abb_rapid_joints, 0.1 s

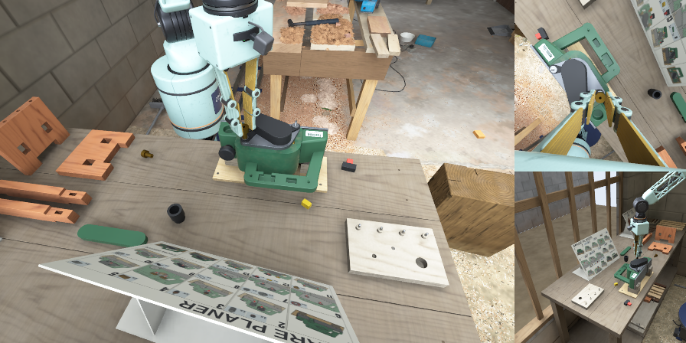R joints 56 23 106 0 51 167, 412 -570 209, 0 0 -100, -68 -73 0, 25. Torso joints 18. Camera 535 -1018 582, -13 62 -77, 99 16 -4
MoveAbsJ [56.2,22.8,106.1,0.2,51.3,166.7], vmax, fine, tool0;
g_MoveTo 24.5;
Set_torso [17.5];

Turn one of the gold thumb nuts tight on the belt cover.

MoveAbsJ [56.2,22.8,106.1,0.2,51.3,166.9], vmax, fine, tool0;
g_MoveTo 34.8;
